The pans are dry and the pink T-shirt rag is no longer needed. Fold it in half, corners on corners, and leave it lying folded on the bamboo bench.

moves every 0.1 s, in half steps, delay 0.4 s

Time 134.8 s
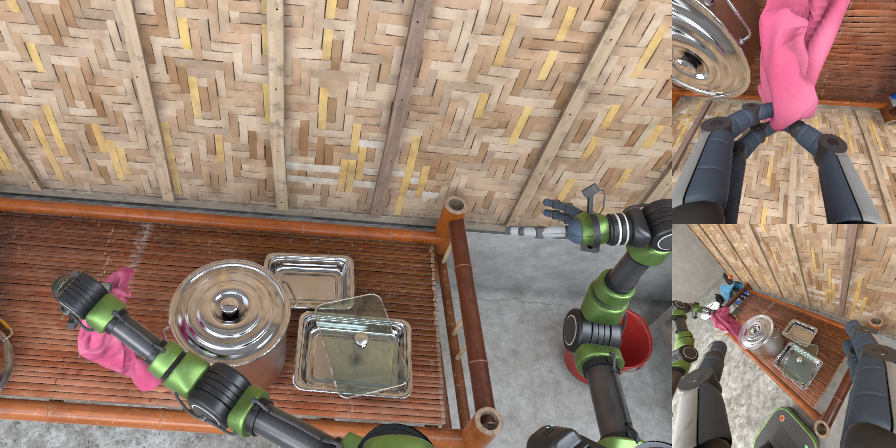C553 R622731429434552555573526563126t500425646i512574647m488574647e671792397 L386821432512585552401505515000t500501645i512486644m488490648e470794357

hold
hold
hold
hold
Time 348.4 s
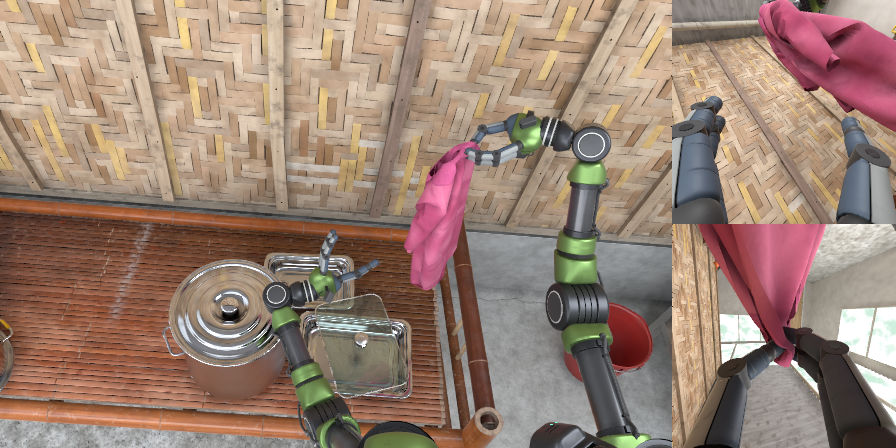C553 R592718461408529475530514406000t500496645i512502645m488505648e653767400 L541814462560430539577563495126t500575645i512426647m488426647e527845361

R497490474497488502500 L513492495542482506500
R497490474495488503500 L515492494542482506500
R494490473495488503500 L517492493542482506500
R494490473496486505500 L518492492543482503500
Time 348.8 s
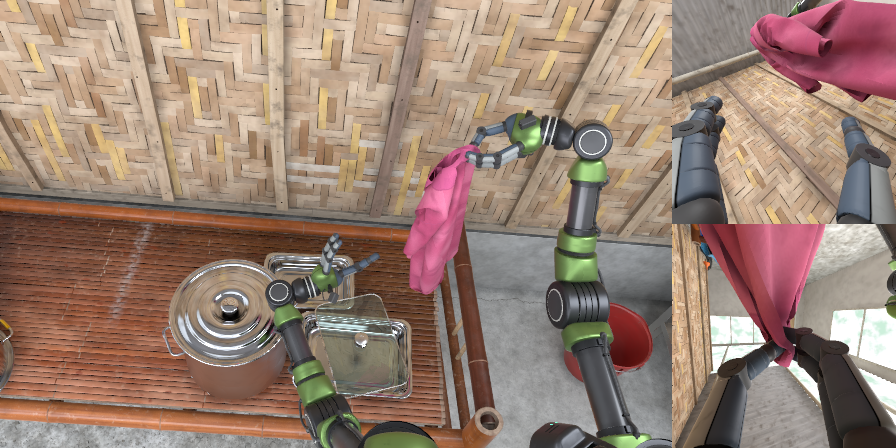C553 R591717457410530469536514408000t500496645i512502645m488505648e652766400 L542813462560425526573566520126t500575645i512426647m488426647e528844363

R494490473494486506500 L519492489543482503500
R497490474492486507500 L521492488544482500500
R497492474491486508500 L523494487543480499500
R495492475489486509500 L524494486543480499500
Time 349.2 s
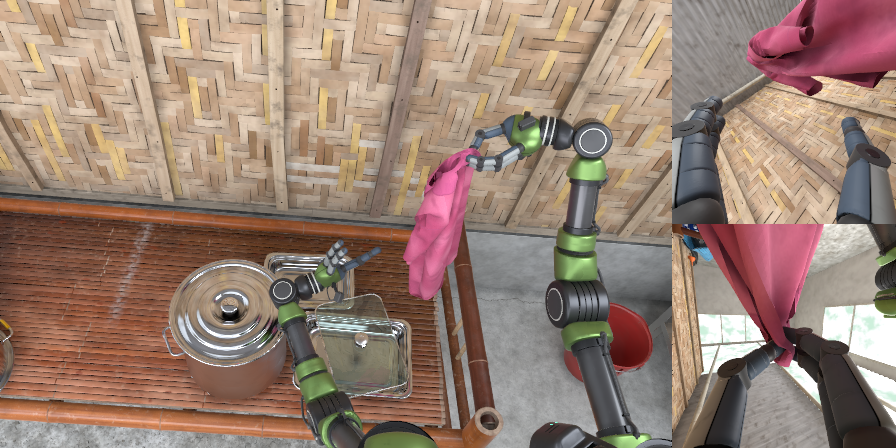C553 R590715453412527461543511410000t500496645i512502645m488505648e652765400 L545811461561422511566558547126t500575645i512426647m488426647e529844365

R494492473487484510500 L523494484542480497500
R493492472487484510500 L523494484541478495500
R493494472484482509500 L527494482540478493500
R493494472484482509500 L529496481540476493500
